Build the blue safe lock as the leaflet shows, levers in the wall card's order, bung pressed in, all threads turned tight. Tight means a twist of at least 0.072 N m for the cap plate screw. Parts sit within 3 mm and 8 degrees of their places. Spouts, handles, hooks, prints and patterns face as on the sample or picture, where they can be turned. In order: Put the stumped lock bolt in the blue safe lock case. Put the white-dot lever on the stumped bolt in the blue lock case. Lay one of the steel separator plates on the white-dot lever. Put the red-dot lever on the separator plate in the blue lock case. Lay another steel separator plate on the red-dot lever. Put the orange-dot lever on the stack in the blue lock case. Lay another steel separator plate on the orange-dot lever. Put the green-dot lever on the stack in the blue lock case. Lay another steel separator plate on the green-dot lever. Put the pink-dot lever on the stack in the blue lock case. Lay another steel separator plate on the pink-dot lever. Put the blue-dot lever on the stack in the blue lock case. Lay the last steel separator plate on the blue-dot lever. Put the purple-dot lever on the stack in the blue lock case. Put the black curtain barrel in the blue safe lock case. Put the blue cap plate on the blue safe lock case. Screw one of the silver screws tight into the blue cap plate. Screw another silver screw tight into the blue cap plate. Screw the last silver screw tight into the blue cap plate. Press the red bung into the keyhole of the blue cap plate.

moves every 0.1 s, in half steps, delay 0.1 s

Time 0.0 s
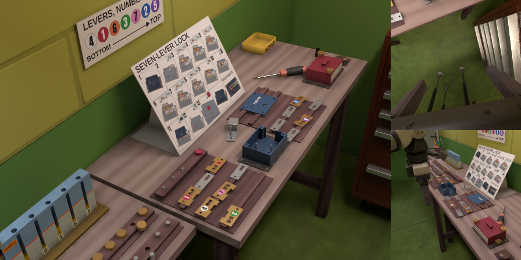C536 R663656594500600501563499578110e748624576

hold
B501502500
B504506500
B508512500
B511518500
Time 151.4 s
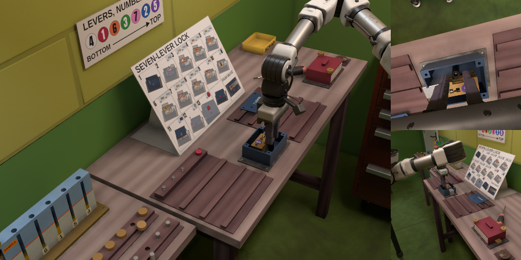C536 R547711519500600500446500416026e602632588

R500472522500492500540
R501468550500472500540
R501476577500450500540
R499488595500434500540
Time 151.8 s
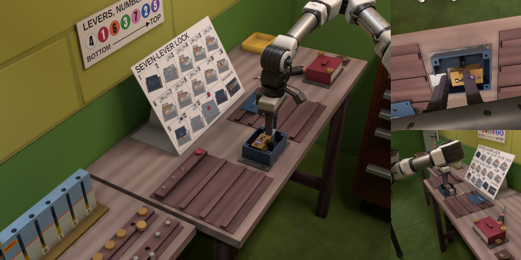C536 R547705528500600500463500407026e611632591

R500496599500426500540
R499500602500422500540
R501500601498420501540
R502500603498420501540
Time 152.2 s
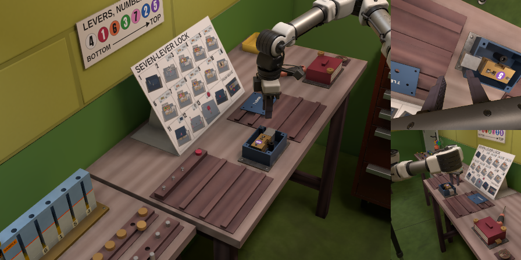C536 R546704547500600500510500400044e621635594

R501502604501420502540
R499504602501420502538
R500510599500422500500
R501522594500428500500
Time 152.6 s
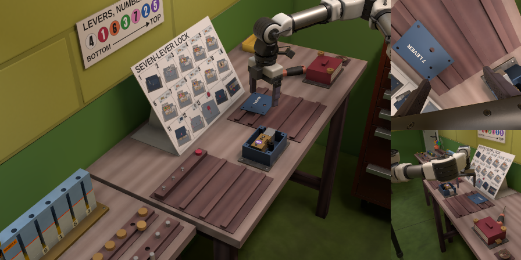C536 R546705571500600500567500426104e633642597

R501532584501438502500
R501532562501460502500
R499526537501480502500
R500514517
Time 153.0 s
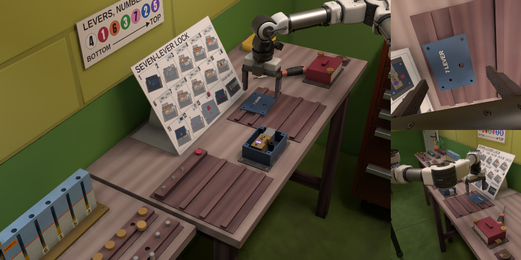C536 R546711585500600500587500450104e636647597

hold
R500500500
hold
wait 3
R499500498
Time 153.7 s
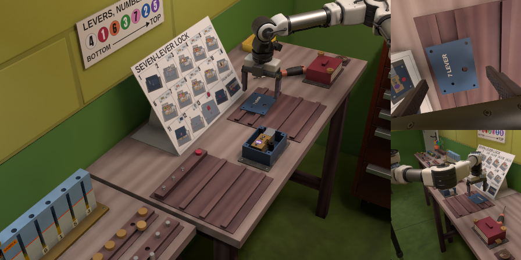C536 R546712586499600500587501451104e636647597

hold
hold
hold
R497516502
R495532503
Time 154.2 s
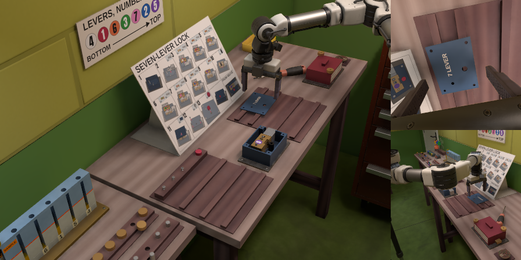C536 R546712585499600500587501451104e636647597

R497542502
R500540500
R499530498
R499518498
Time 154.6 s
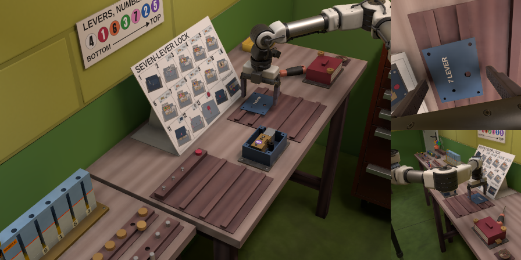C536 R545720586499600500587501451104e635651598

hold
hold
hold
R500500500499500498460
R500500500499500498460
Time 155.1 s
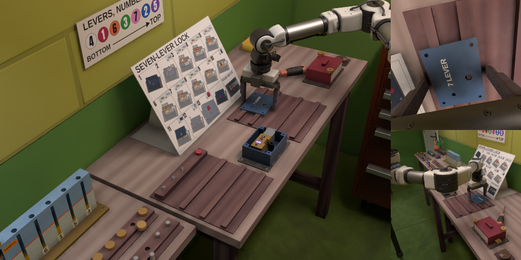C536 R545722586499600500587501451104e635652598

R500500500500500500460
R501500502500500500460
R501500502500500500490
R500500500500500500490
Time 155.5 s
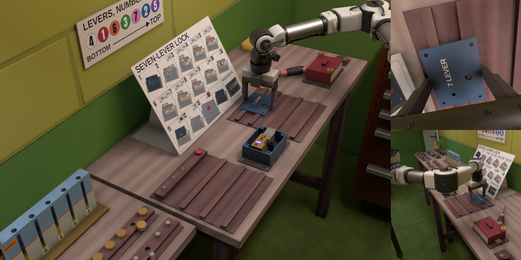C536 R545722586500600500587500451090e635652598

R500500500500500500490
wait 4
R500478500
R501454497
R500430483e503468498
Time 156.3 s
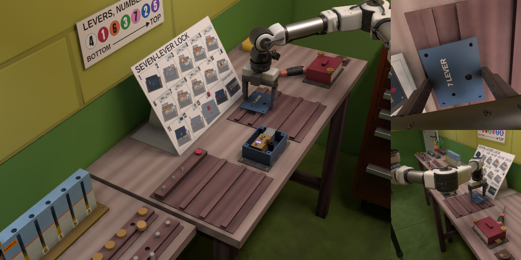C536 R545719586500600500587500451090e635652598

R498422462e496470498
R497438435502502499500e486470497
R496464413
R497486400500502500500
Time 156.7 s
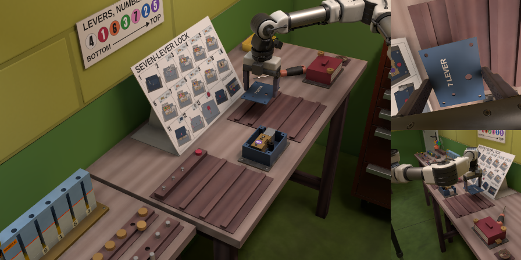C536 R545706573500600501587500450090e633644597

R496494399500504500500
R497498396500504500500
R495498397
R495500397498502501500
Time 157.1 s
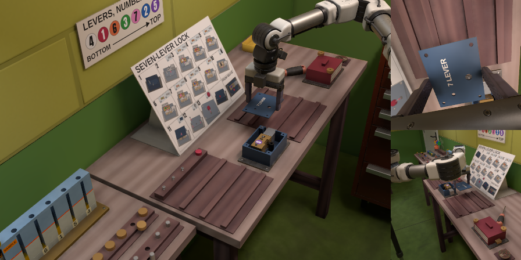C536 R545705551500600501585501448090e624642596

R496502399500504500500
R497510403499504498500
R498516412
R498518433
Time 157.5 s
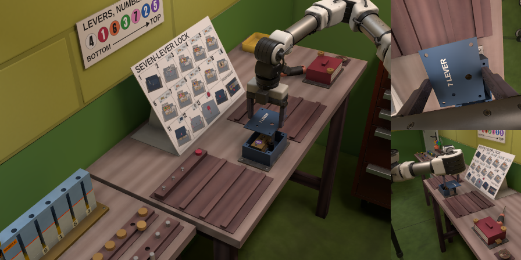C536 R544707531500600500584500446090e610641593

R500514457
R500508478
R500502493
hold
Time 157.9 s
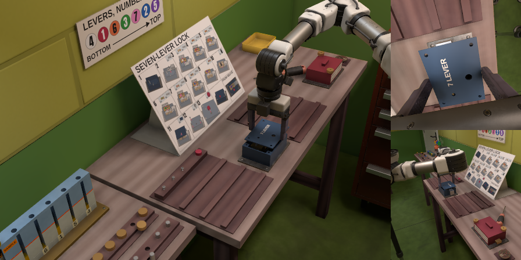C536 R544709525500600500584500446090e606642591

hold
R497500495
R492500488
R491500487
R493500490501502502500
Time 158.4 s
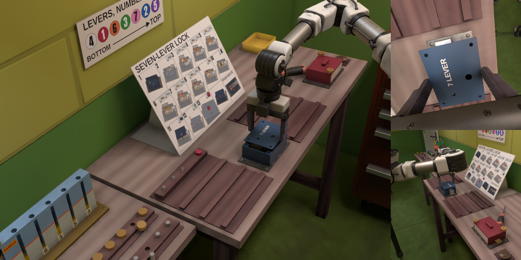C536 R543710524500600500584500446090e603642590

R497502495
R498502497500500500500
R499506498
R500510500
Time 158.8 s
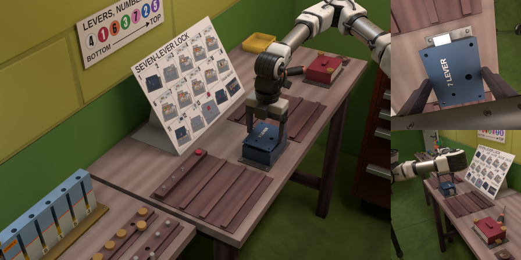C536 R542710523500600500584500445090e602642590

R500512500
R502508499
R500504500
hold
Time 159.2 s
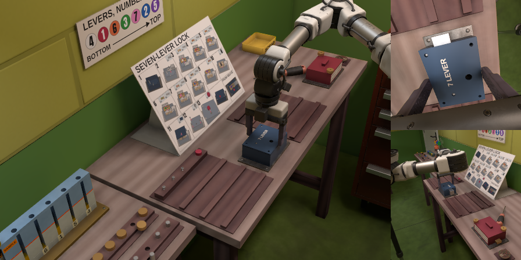C536 R542713522500600500584500446090e602643590

hold
R500500500500500500510
R500500500500500500508
hold
hold
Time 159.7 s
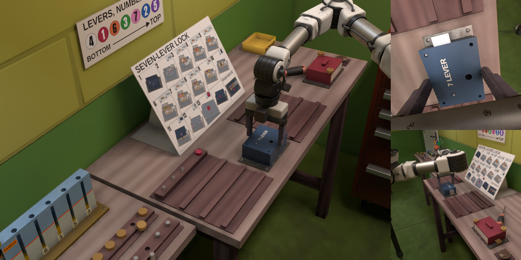C536 R542713522500600500584500446098e602643590

hold
hold
R500494500
R500480500
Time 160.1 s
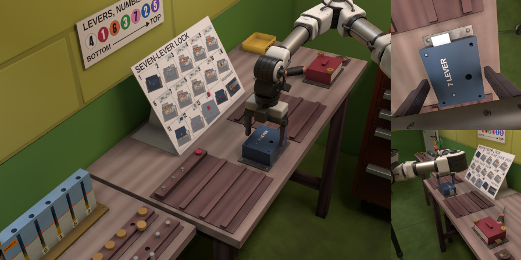C536 R542712522500600500584500446098e602643590

R500476500
hold
R500498500
hold
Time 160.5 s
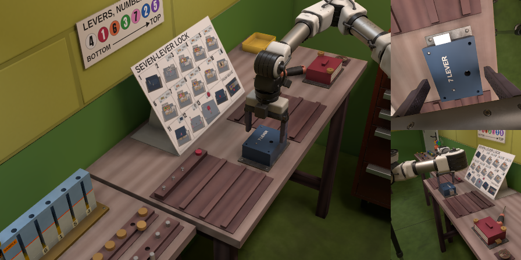C536 R542709522500600500584500446098e602641590

hold
R487486495500496500460
R469474490500490500460
R439476478500468500460
R414486469500446500500
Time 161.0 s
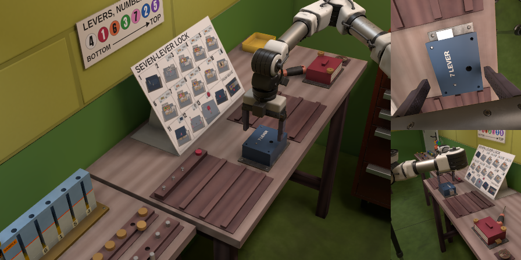C536 R538706521500600500587500450098e597640587

R396494462500430500500
R392500462498424501460
R392502462499424503460
R392502462499424503462
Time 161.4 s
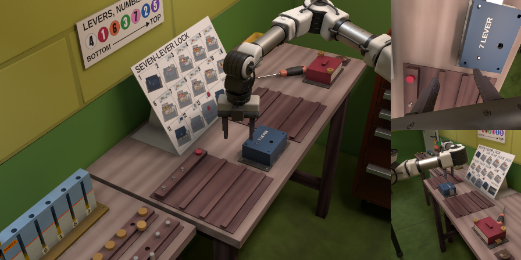C536 R519705514501600500600499492058e583643579

R391502461499422503500
R394508461499422503500
R398520463499426503500
R405530468501434502500
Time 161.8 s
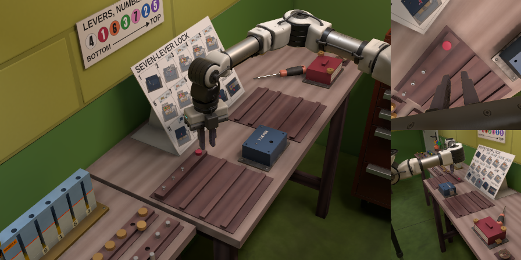C536 R495706504500600500585500552020e563647560

R427534475501456502500
R454530483499478503500
R478518493
hold
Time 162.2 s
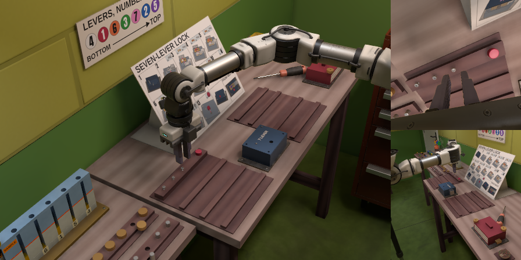C536 R482711499500600500568500573020e557651550

hold
R500500500500500500500
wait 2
R501512502
R504522502
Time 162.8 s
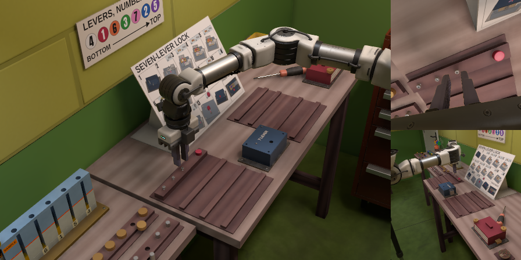C536 R481712499500600500568501573020e557652550

R504528502
R503524501
R502518499
R500512500
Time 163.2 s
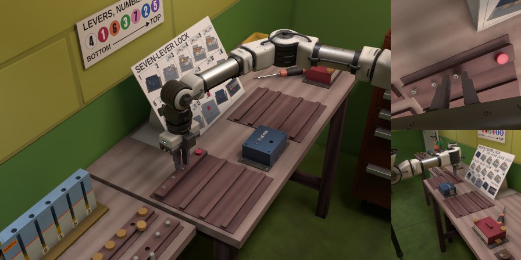C536 R482717499500600500568501573020e557654551

hold
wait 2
R500500500500500500480
hold
hold
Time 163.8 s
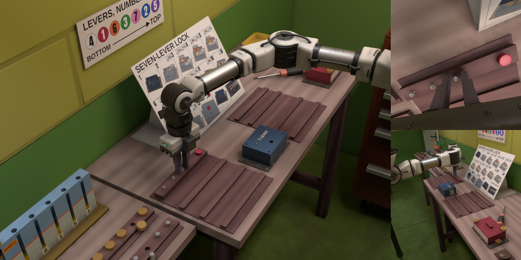C536 R482718499500600500568501573020e557654550

hold
hold
hold
hold
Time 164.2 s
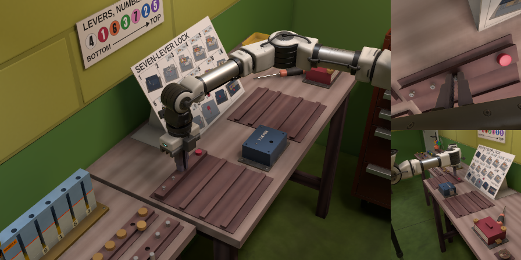C536 R482718499500600500568501573008e557654550

hold
R500482500
R503460501500498500500
R517434508500490500500
R538422513500478500500
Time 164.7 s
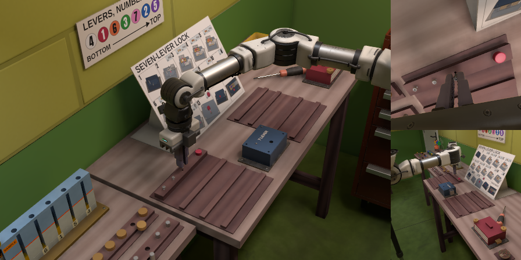C536 R482713499500600500567501574008e557652551

R566436525500462500500
R591464535500450500500
R605486540499444498500
R609496539499442498500e569508576
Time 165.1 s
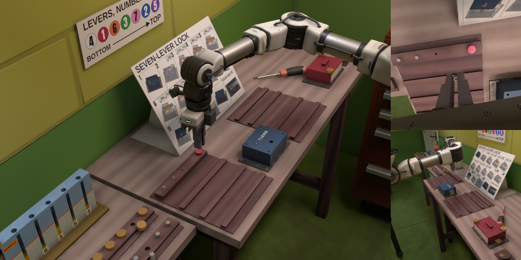C536 R497702505499600500543501590008e565646562

R609500539501442497500
R610500541500440500500
R609500539499440498500
R609502539499442498500
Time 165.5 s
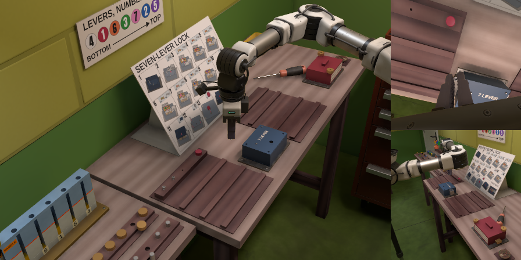C536 R520702514499600500501500600008e581646578

R609502539499442498500
R609504539500442500500
R605512537500446500500
R597520536499452498500
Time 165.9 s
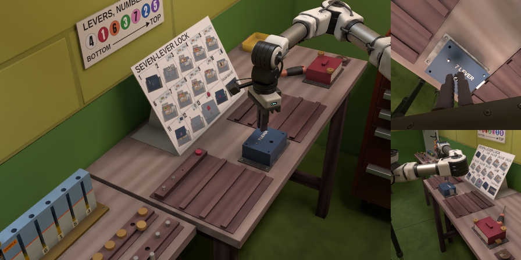C536 R545703524499600500457500590008e606649592

R574524527501468497500
R548522518501484497500
R524514508
R508506502500500500500
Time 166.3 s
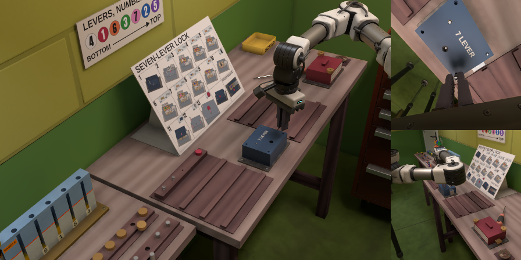C536 R557707528500600500443500582008e617652596

hold
hold
hold
R498504501
R498510501
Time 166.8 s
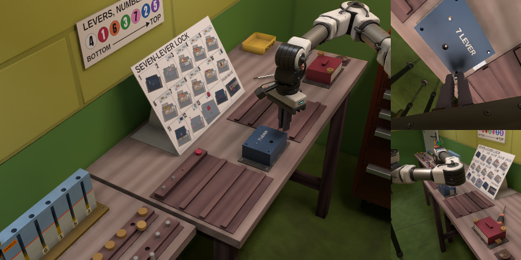C536 R557707528500600500444500583008e617652596

R498512501
R498510501
R500510500
R500512500
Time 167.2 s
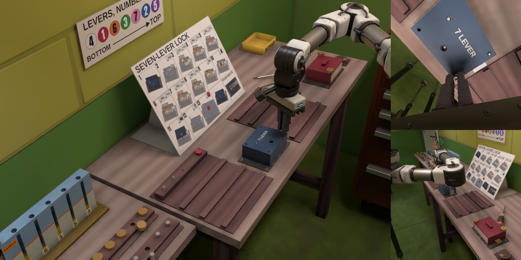C536 R556710528500600500444500583008e617653596

R500512500
R500512500
R500500500
hold
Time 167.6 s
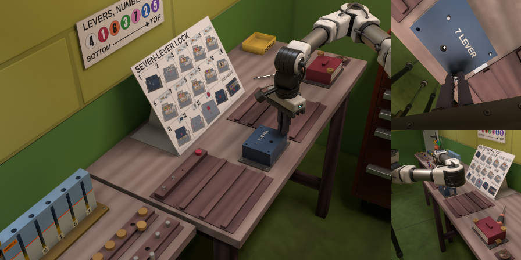C536 R556710528500600500444500583008e617654596

hold
hold
hold
hold
R500492500
